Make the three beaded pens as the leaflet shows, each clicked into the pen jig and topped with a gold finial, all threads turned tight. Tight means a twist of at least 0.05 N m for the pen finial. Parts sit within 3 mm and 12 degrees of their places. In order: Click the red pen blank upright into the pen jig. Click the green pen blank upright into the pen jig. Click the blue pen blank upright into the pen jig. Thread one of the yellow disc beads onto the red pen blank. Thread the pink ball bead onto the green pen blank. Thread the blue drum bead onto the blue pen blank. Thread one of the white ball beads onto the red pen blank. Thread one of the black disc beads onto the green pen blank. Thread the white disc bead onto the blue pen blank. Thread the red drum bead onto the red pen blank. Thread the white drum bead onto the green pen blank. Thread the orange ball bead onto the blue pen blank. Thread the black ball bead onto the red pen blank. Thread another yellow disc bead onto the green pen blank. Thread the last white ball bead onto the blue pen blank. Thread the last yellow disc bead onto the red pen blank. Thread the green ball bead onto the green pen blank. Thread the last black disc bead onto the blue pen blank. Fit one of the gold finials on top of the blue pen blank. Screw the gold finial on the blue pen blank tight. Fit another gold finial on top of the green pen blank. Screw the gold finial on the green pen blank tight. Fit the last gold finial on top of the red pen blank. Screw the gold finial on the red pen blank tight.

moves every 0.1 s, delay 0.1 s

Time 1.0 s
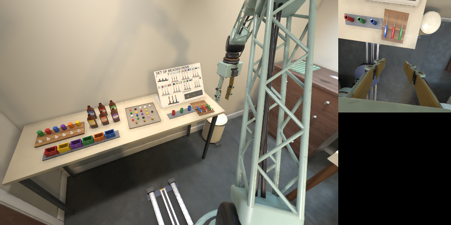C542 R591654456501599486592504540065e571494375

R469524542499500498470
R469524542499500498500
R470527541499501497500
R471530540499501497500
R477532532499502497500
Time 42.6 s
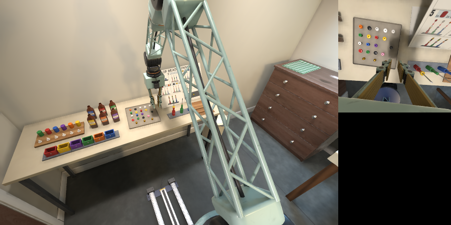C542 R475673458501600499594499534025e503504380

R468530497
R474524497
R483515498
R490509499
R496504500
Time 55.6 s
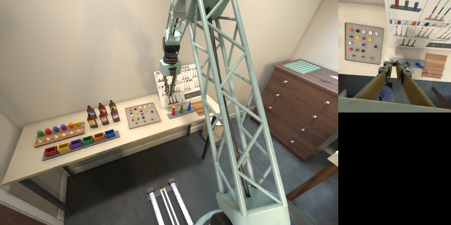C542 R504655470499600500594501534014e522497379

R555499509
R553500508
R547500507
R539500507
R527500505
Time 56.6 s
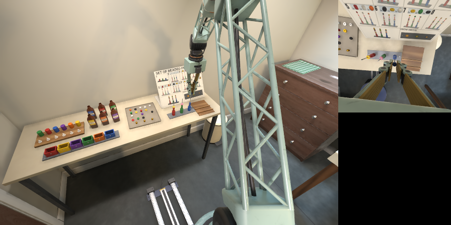C542 R541654476500600500594500534014e543499382

hold
R500504500
R500509500
R500513500
R500514500
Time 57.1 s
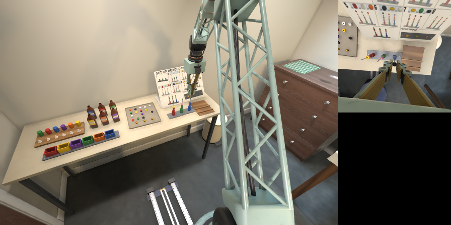C542 R541655476500600500594500534014e542499383

R500520500
R500526500
R500530500
R500528500
R500521500
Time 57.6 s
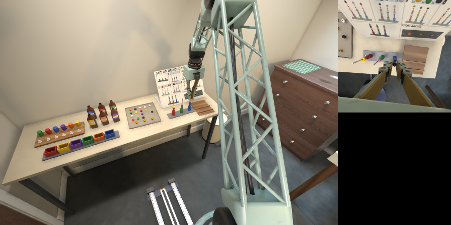C542 R541668476500600499594501534014e542506388

R500514500501500500510
R500505500501500500509
R500501500
hold
hold
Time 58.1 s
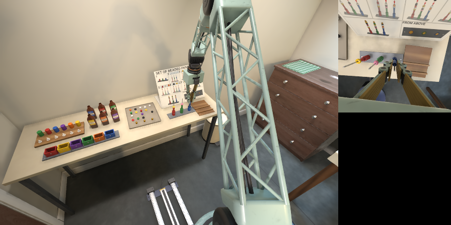C542 R541675476500600500594500534014e542509390

hold
hold
hold
hold
hold
R500494500
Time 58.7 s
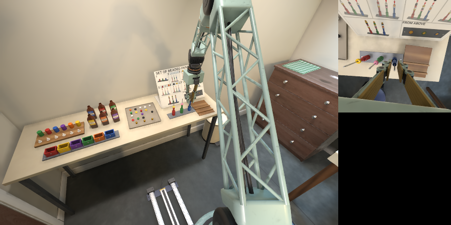C542 R541675476500600500594500534023e542509390

R500485500
R500470500
R499461500
R496461500
R492467501
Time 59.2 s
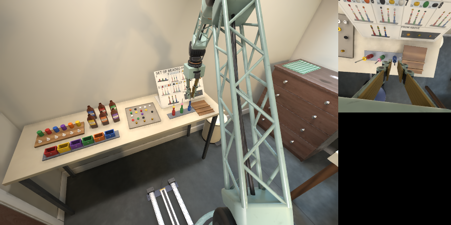C542 R541661476500600501594500534023e542503385

R480480504
R467492505
R454504505
R447509502499500500503
R447515496500500500500
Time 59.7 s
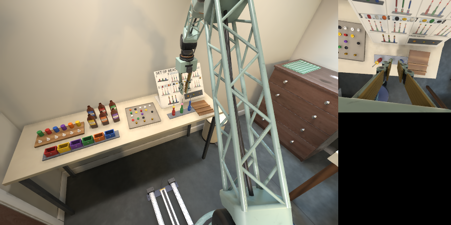C542 R528654478500600500594500534023e535500383

R450522489
R453527485
R454530487
R454529496
R452527505
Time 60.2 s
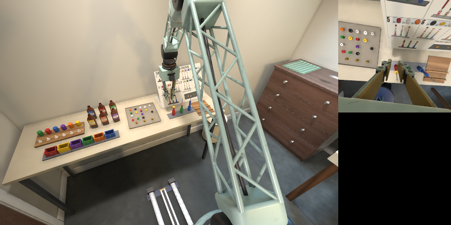C542 R498668473501600500594499534026e518505385

R452526513
R452524518
R453523522
R455521524
R461519522
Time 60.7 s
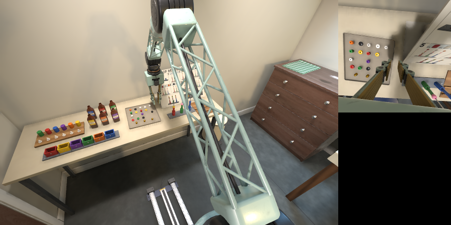C542 R473681481501600499594499534026e502522392

R468515518
R478510513
R487506509
R495503505
hold
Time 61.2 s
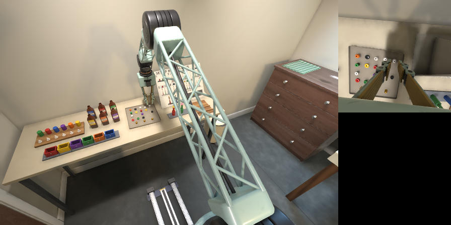C542 R460687488501600499594499534026e493536397

hold
R500499500
R500500500
R500504500
R500509500
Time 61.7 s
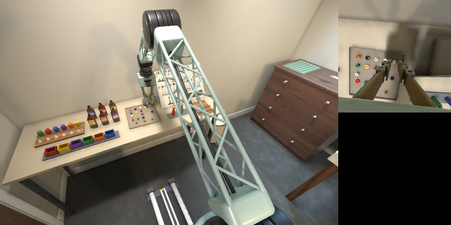C542 R460687489500600500594500534026e493536397

R500515500
R500518500
R500515500
R500509500
R500503500
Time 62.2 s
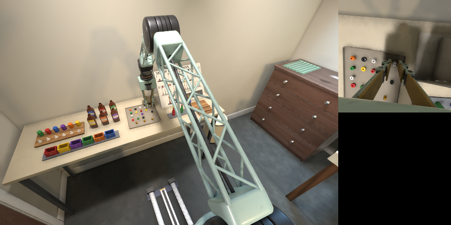C542 R460694488500600500594500534026e493540399

hold
hold
R500500500500500500486
R500500500
hold
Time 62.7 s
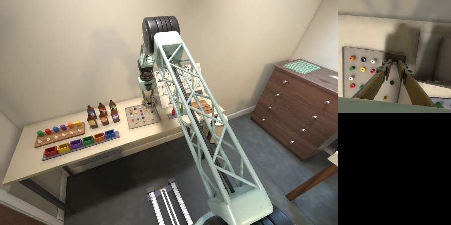C542 R460695489500600500594500534025e492541399

hold
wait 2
R500494500
R501487499
R505477495
R510472490
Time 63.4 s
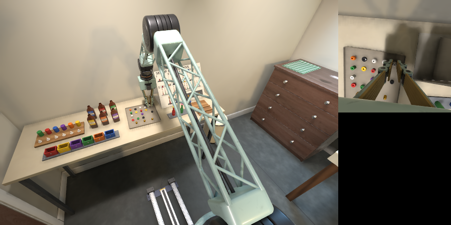C542 R460692488500600500594500534017e493539398

R520472480
R529476471
R534478467
R535477466
R536475469
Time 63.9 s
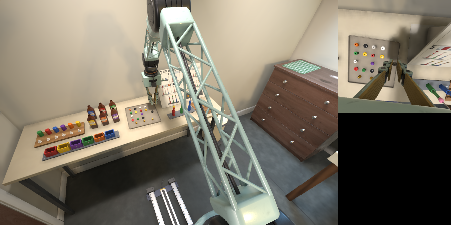C542 R471679477499600502594500534017e501518389

R537472474
R536468484
R535466493
R536468500
R537472501
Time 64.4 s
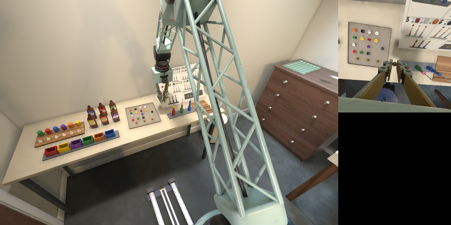C542 R491663465499600502594500534017e513499379

R536482497
R532490492
R522497492
R513498494
R506500497
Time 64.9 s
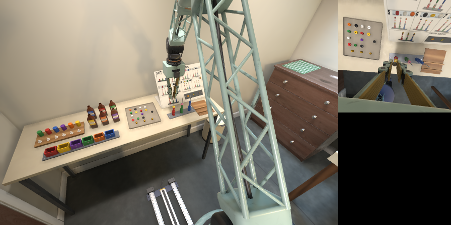C542 R507654463499600501594501534017e524492375

hold
hold
R499500500
hold
R500504499
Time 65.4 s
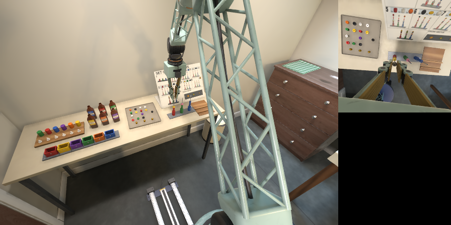C542 R509654462500600500594500534017e524492375

R500508499
R500511500
R500512500
R500518500
R500524500
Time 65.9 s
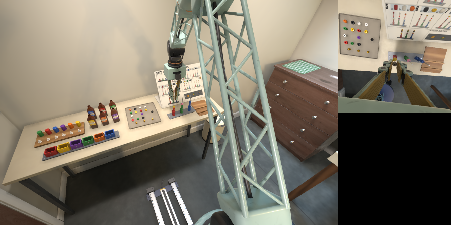C542 R509659462500600500594500534017e524494376

R500527501
R500525500
R500519500
R500513500501500500510
R500505500501500500509
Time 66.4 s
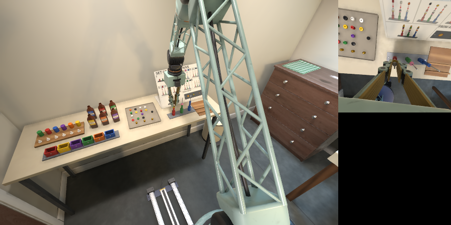C542 R509671462500600499594500534017e523501382

hold
hold
hold
hold
R500493500
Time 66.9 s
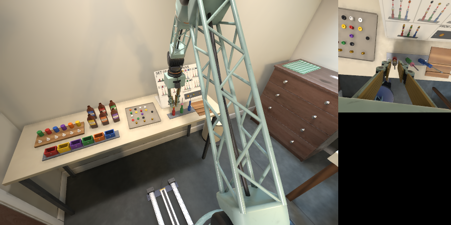C542 R509673462500600500594500534026e523501383

R500485500
R500472500
R499464500
R496464499
R490472499
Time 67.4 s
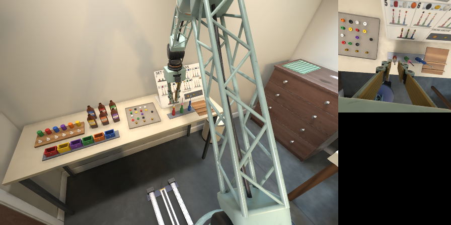C542 R509660462500600501594500534026e523495378

R477486497
R465499496499500500503
R457513494
R454523493
R453528493
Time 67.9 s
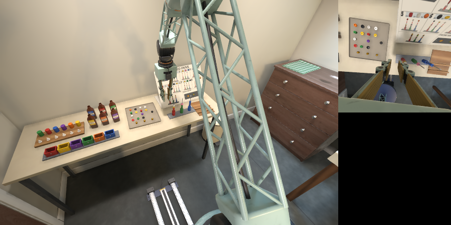C542 R493658460500600500594500534029e516493374

R454531494
R455532494
R456532493
R456531494
R458531494
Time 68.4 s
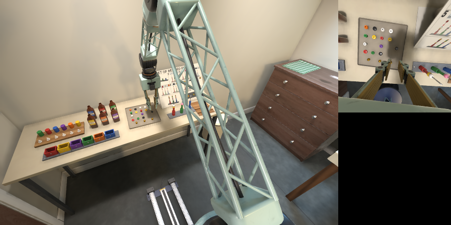C542 R468674456501600499594499534029e499504379

R463527495
R469522496
R479515497
R487509498
R495503500
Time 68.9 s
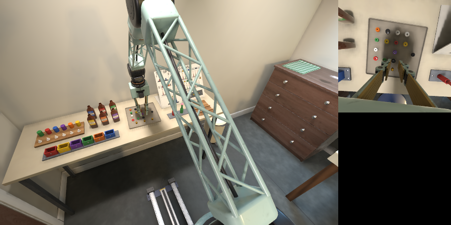C542 R452686454501600500594499534029e486515381

R499501500
hold
hold
R500505500
R500510500
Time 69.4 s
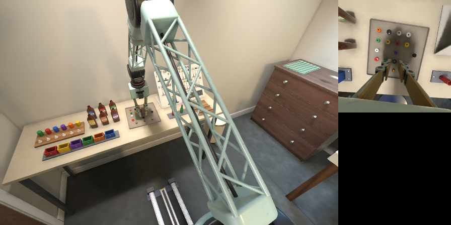C542 R451687454500600500594500534029e485515381

R500515500
R500517500
R500514500
R500510500
hold
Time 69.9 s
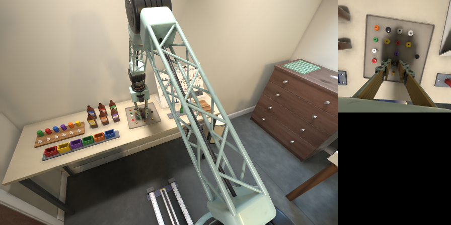C542 R451694454500600500594500534029e484520384

hold
hold
R500500500500500500486
hold
hold
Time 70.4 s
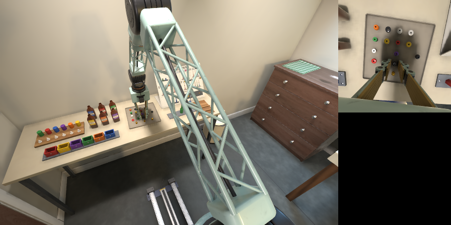C542 R451695454500600500594500534025e484520384

hold
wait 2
R500494500
R501486500
R507475501
R515468503
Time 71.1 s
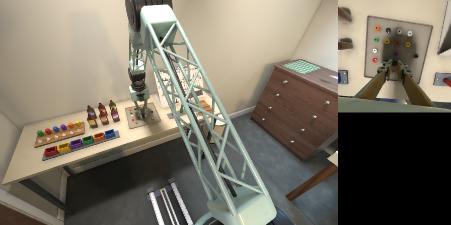C542 R452691454500600501594500534019e485519383

R528465505
R538468508
R543470510
R544469510
R545469509
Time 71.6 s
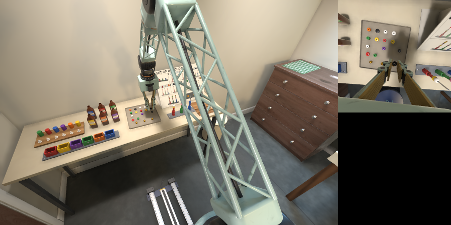C542 R469673457499600501594501534019e497506379

R544469509
R545471509
R546472510
R548478511
R550484512
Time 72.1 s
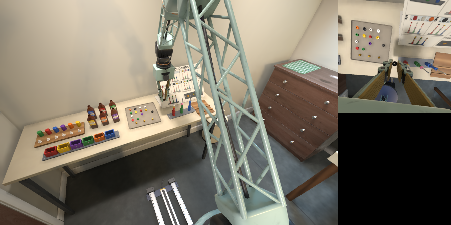C542 R493658462499600500594501534019e514496376

R552492511
R551497511
R545500510
R537501508
R525500505
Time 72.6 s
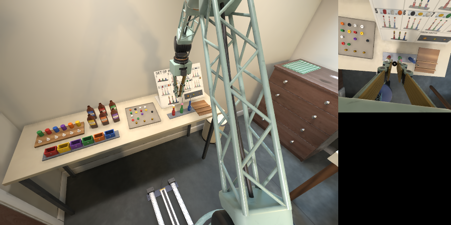C542 R519654468498600500594502534019e529494377

R515500503
R506500501
hold
R500500500
hold
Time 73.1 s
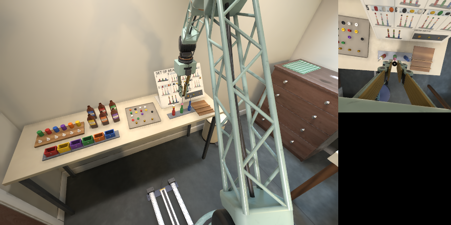C542 R525654469500600500594500534019e533495378

hold
R500504500
R500507500
R500510500
R500511500
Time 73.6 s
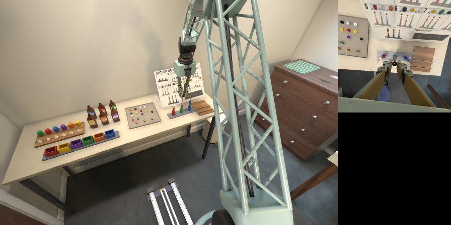C542 R525656469500600500594500534019e533495379

R500516500
R500521500
R500524500
R500523500
R500517500
